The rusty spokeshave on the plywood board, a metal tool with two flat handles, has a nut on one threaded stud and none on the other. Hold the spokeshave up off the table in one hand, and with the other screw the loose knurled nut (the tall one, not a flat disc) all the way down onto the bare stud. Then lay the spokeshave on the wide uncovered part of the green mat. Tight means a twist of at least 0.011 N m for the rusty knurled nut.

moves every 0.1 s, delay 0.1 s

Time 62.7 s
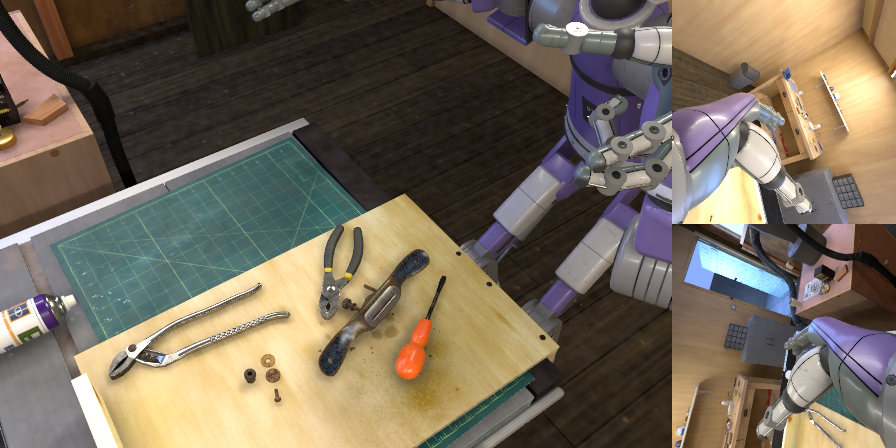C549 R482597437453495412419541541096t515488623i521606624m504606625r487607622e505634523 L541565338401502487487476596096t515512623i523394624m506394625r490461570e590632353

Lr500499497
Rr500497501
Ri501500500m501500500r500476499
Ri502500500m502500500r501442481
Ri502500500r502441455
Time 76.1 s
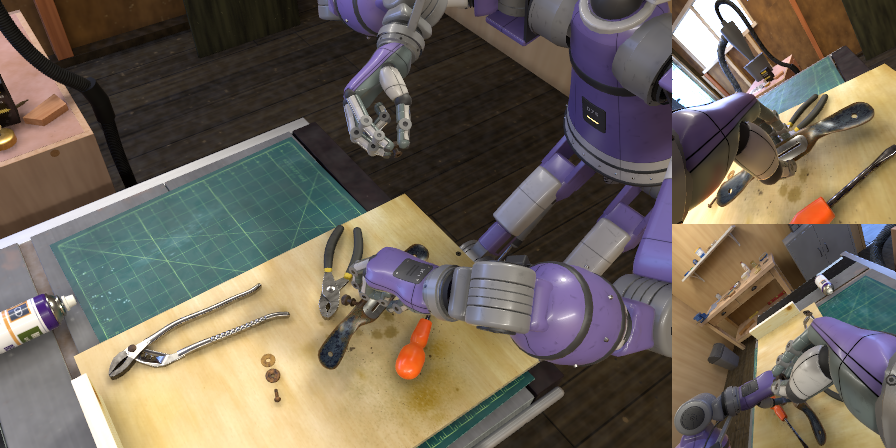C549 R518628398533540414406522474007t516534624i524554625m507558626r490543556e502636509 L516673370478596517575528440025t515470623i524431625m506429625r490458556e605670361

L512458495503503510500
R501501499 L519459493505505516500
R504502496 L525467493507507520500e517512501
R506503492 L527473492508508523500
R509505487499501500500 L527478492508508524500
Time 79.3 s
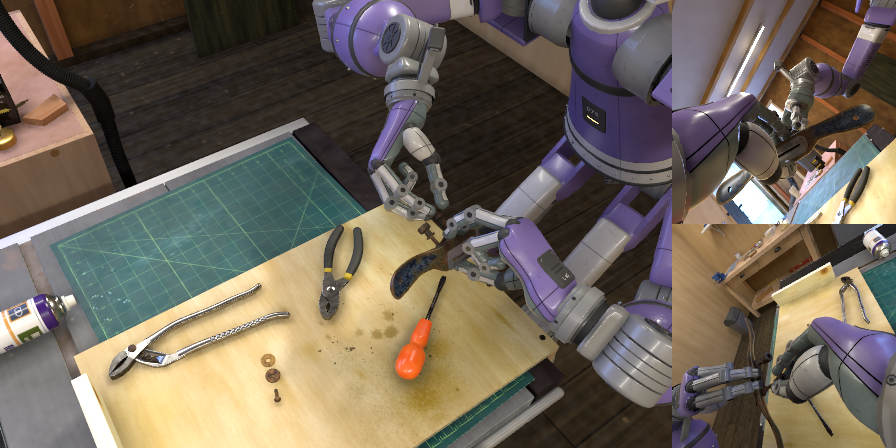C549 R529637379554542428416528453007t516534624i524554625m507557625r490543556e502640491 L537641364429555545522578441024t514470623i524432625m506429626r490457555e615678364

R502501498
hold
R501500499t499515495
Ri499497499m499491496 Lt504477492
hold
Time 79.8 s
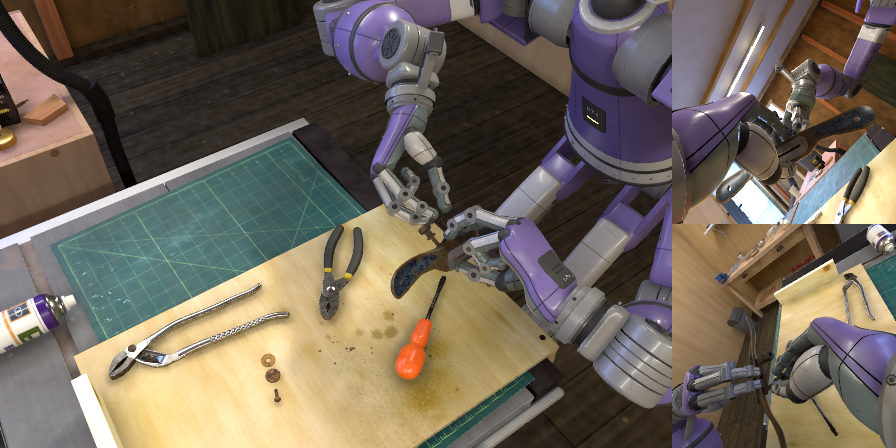C549 R530638378555540427417528452007t515534624i524554625m506557625r490543556e503641491 L538641364429555545522578441024t514470624i524432625m506430625r490457555e615678364

R500500499503501497500
R499501499515506484500t500515495
R499501498528512469500
R499500498534515462500
R500501498536515460500
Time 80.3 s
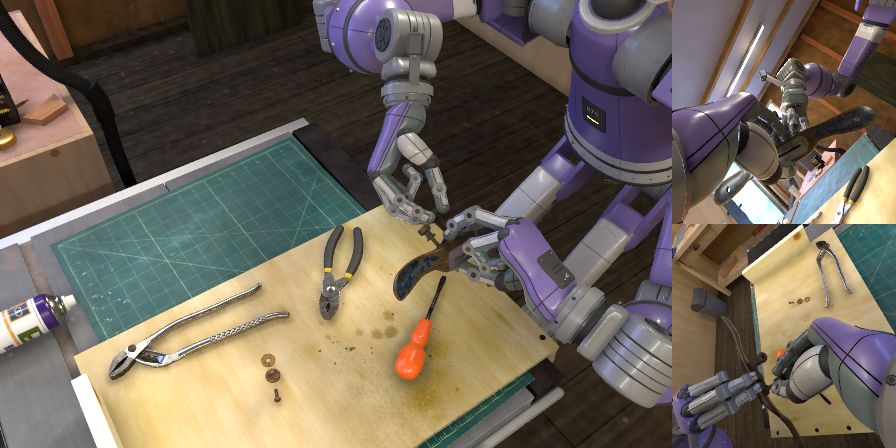C549 R530638378560542432426563474006t515534624i524554625m506557625r490543556e502636485 L537641364429555545522577441024t515471624i524432625m506430625r490457555e615678364

R500501499536514460500
R500501499536514459500
R500501499536514460500e514482463
R501502499537514460500e515474468
R500502500537515459500e517477468
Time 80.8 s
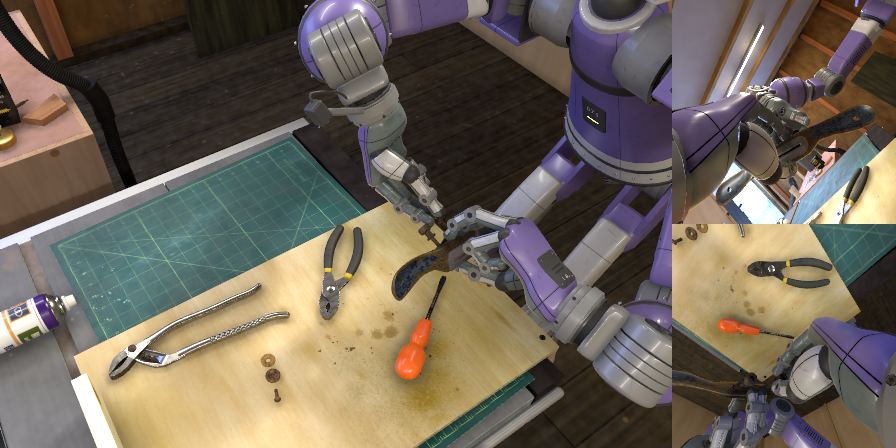C549 R530638378573536441490590542006t515535624i524554625m506558625r490543556e508626465 L538641364429555545522577441024t515471624i524432625m506430625r490457555e615678364

R499500500533514462500
R499500500521509476500
hold
R501499501
Rt499510496i499498499m500492496
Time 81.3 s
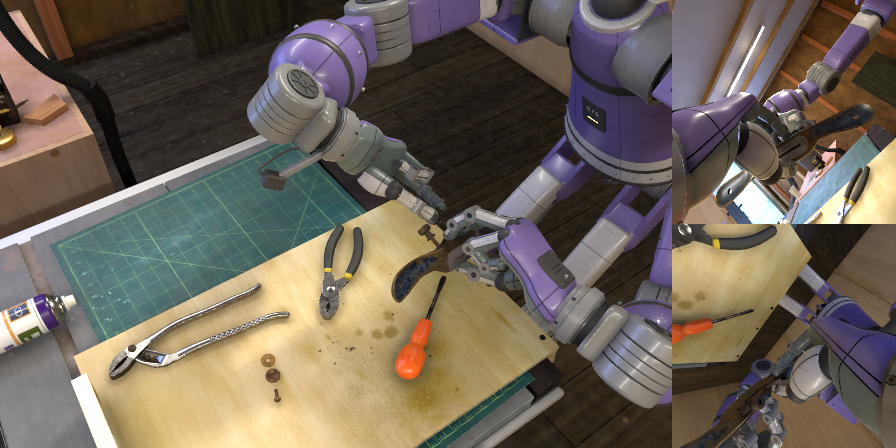C549 R529638378577527442533562571006t516535624i524554625m506558625r490543556e515621453 L538641364429555545522578441025t516471624i524432625m506430625r490457555e615678364

hold
hold
Rt499508498m500494498
Rt500503499i500499500m500498499
Rt500499500i500501500m500501500
Rt500499500i500501500m500501500
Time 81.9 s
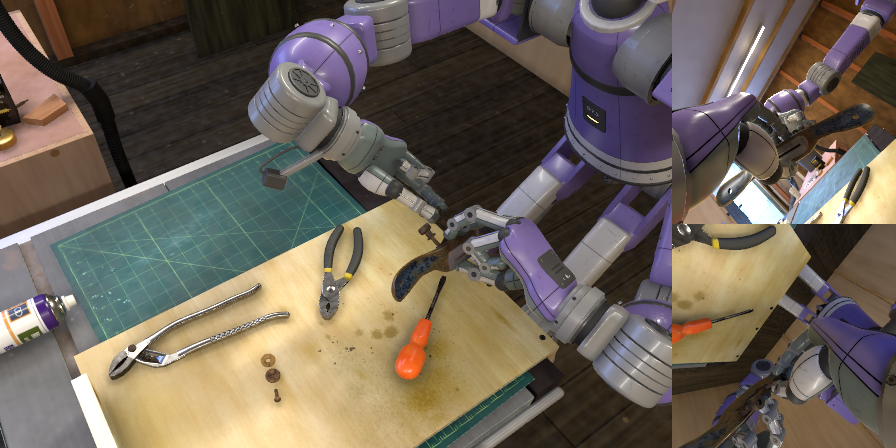C549 R529638378577527442533562571010t516533624i524556625m506560626r490543556e515621454 L537641364429554545522578441025t516471624i523432625m506430625r490457555e615678364

Rt500498500i500502500m500502500
Rt500498500i500503500m500502500
Rt500495500i500507500m500505500r500499501
Rt500497500i500509500r500499505
Ri500506500r500499505
Ri500502500r500499505
Rr500499505
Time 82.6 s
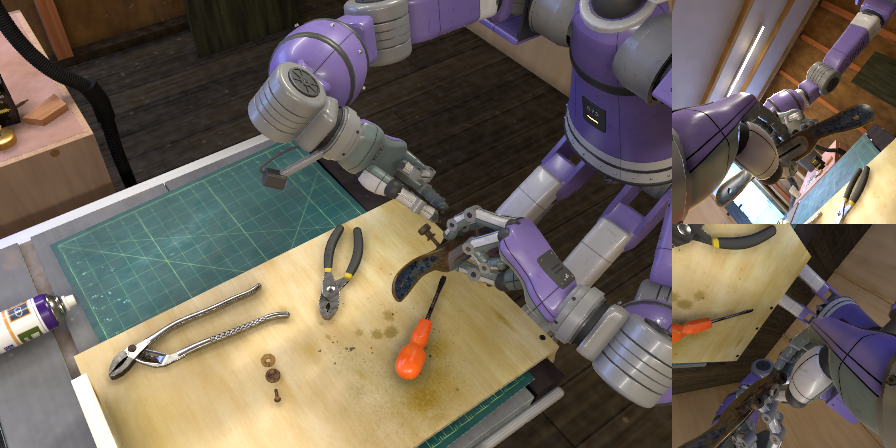C549 R529638378577527442533562571021t516529624i524565625m506565626r490542561e515621454 L537641364429555545522578441025t516471624i523432625m506430625r490457555e615678364

R500500500500502501500r500499504 L500499500501502501500
R501499501500505502500r500499503 L499500500501503502500
R502499502500509503500 L498500500501504502500
R502499503500513504500 L498500499501505503500
R503498503500514504500 L498500498500506503500
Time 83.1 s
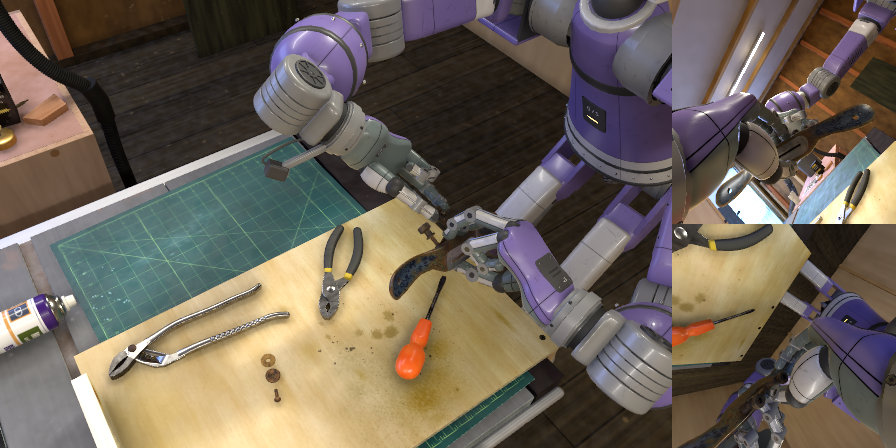C549 R530638378570529434537563568021t516529624i524565625m506565626r490540566e510623461 L537641364430552549517579441025t516471624i523432625m506430625r490457555e613677364

R504498502499513504500 L497500499500506503500
R503499502499510503500 L498501499501504502500
R502499502500507502500 L499500499501503501500
R501500501500504501500 L499500499
hold
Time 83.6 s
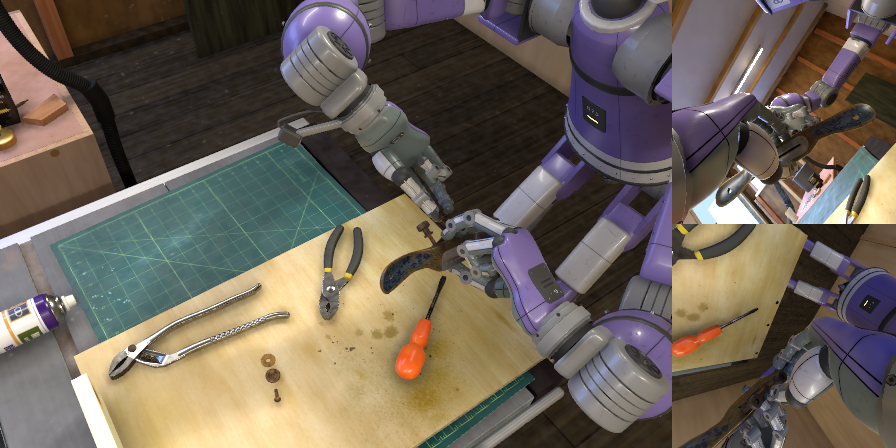C549 R531637378554532423545566560021t516529624i524565625m506565626r490540566e506623470 L536641363433549555510580441025t516471624i523432625m506430625r490457555e610676364

hold
hold
R500499500502500499500t499504500i500495500m500494499
R500500499503501497500
Rt500504500i500495500m500495500
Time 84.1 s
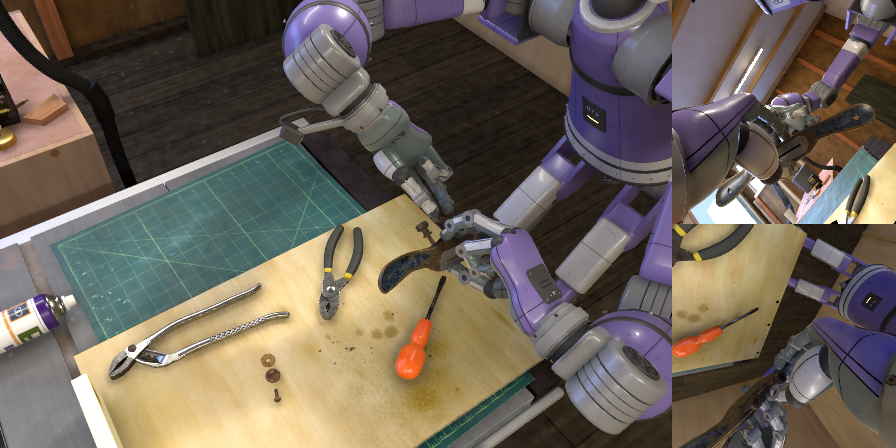C549 R531637378553533422547565560017t515531624i524562625m506562625r490540566e506623469 L536641363433549555509580441025t516471624i523432625m506430625r490457555e610676364

R500500500503502496500t500503500i500495500m500496500 Lt502477492i499511497m499514494
R500500501512508483500t500503500i500495500m500495500
R500500500521514468500t500499500i500499500m500499500
R499500499525516462500t501505499i499498499m500499499r500500499
R499501499526517459500t501510497i499497498m500497498r500500497e501521500
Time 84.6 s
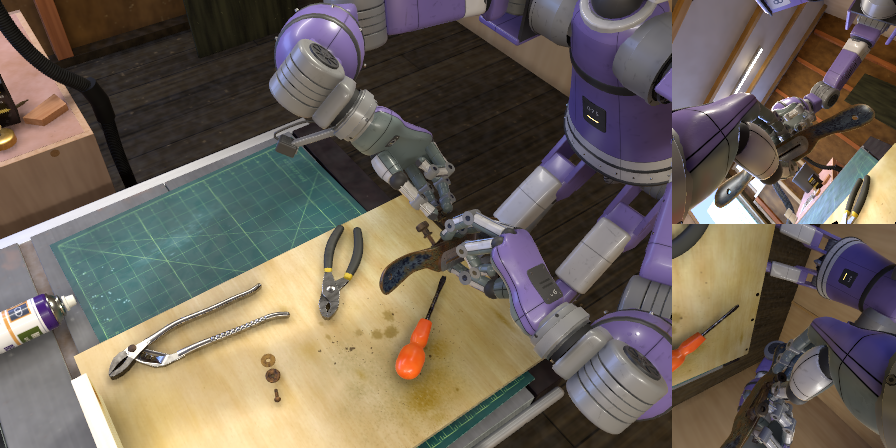C549 R530638378553534422572531562011t515532624i524558626m506557626r490540566e507628467 L536641363433549555510580441024t515471624i524432625m506430625r490457555e610676364

R500501500526517459500t502513496i499494498m499495498
R500500500526517459500m499495498r500500497
R499500500526517460500i499493498m500494498r500500497 L500499500500500501500
R500501501525517460500t501511497r500500497
R500501501526518459500r500500497
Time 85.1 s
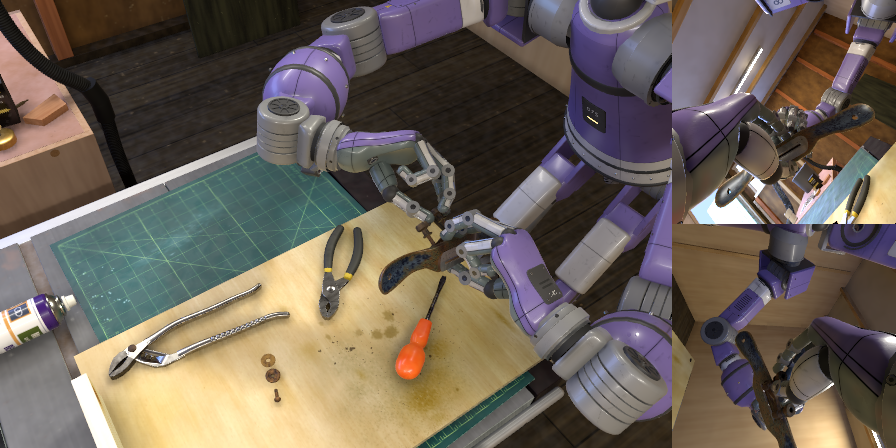C549 R530638378553534422581453535007t515535624i524558625m506557625r490540562e506639472 L536641363433549555509580441024t515471624i524432625m506430625r490457555e610676364

R500501501526518460500r500501497
R500501501526517460500
R500501501526518459500e500513537
R501501501526518459500r500501498
R501501501526518460500
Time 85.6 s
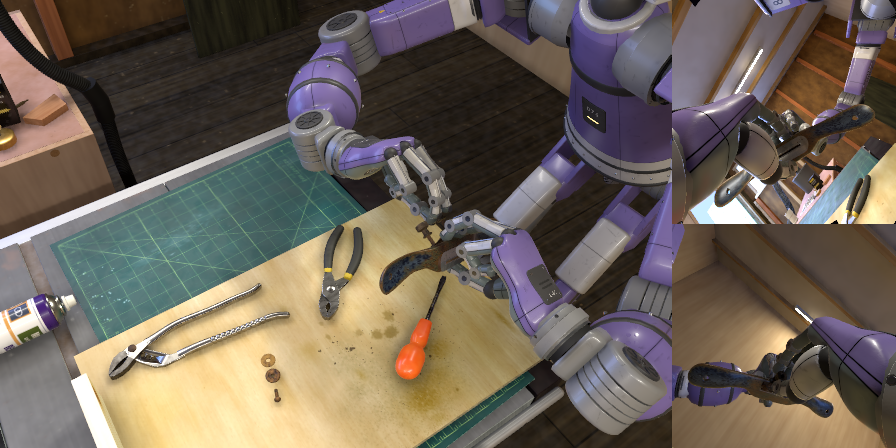C549 R530638378553534422517406471007t515535624i525557625m507557625r490541558e505651495 L536641363432549555509580441024t515471624i524432625m506430625r490457555e610676364

R501501501525517461500
R501501501526517460500r499501499
R501500501526517460500
R501500501527518460500
R501500501527518461500
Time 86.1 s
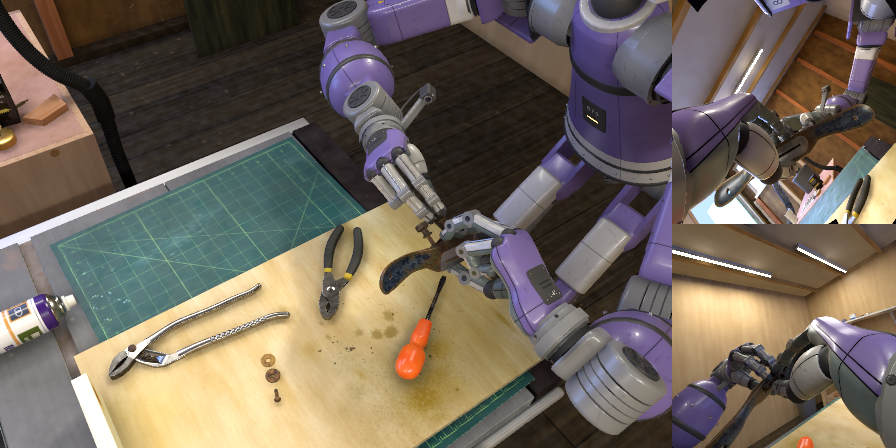C549 R530638378554533422448440439007t515535624i525557625m507557625r489543556e505652502 L536641363432549555509580441024t515471624i524432625m506430625r490457555e610676364

R501500500527517460500e495488484
R501500500526517461500
R501500500524516464500e494479476
R501500501517510477500
hold
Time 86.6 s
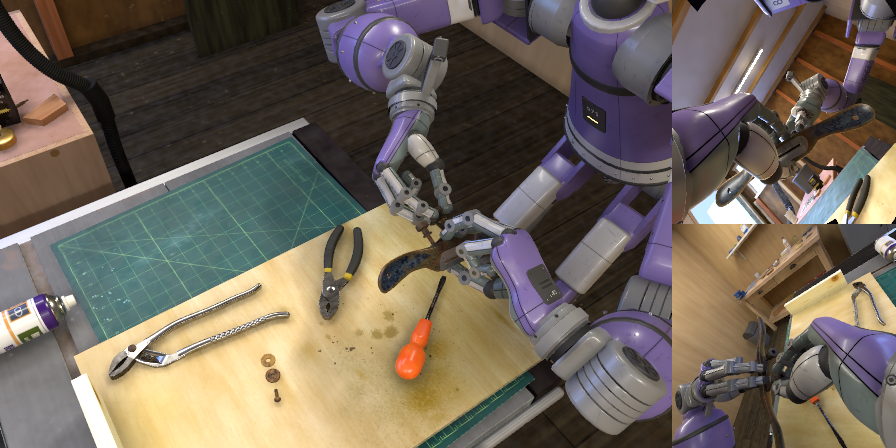C549 R531638378553532422415524452007t515535624i525557625m507557625r489543556e503646494 L536641363433549555509580441024t515471624i524432625m506430625r490457555e609676364

R500499500501501499500 Lt502477492m500515493
R500500500 L500499500
hold
Rt501509497i498495498m499496498
Rt500503499i499498499m500499499
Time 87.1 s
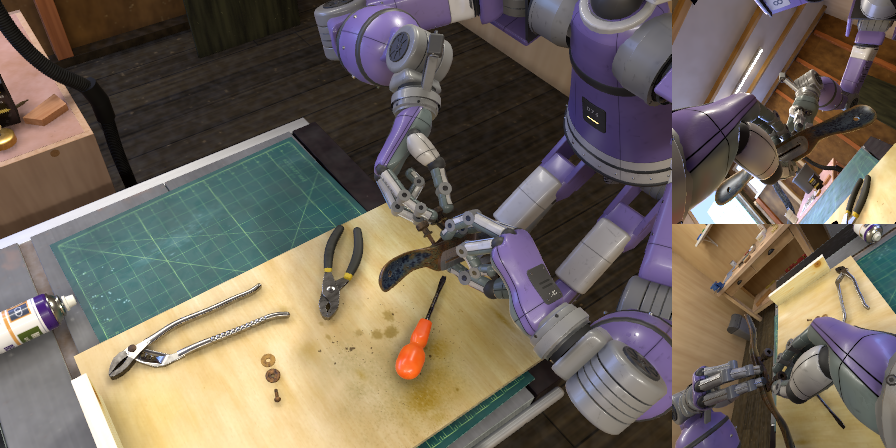C549 R531638378553533422416532457007t515535624i525557625m507557625r489543556e503644492 L536641363432549555509580441024t515471624i524432625m506430625r490457555e609676364

Rt500499500i500501500m500501500
Rt500499500m500502500
Rt500498500i500502500m500502500
Rt500498500i500502500m500502500
Rt500495500i500506500m500507500r500499502
Rt500496500m500506500r500499505
